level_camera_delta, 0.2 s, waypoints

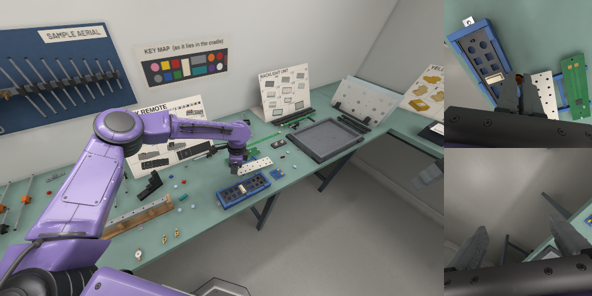R 537 351 207, 0 100 0, -97 0 24, 94. L 52 565 421, -1 100 -1, 7 1 100, 10. Base. Head 14 46. Camera 1515, 0 72 70, 100 0 0

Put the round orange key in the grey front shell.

R500500500500500500500 L563523497501519499497
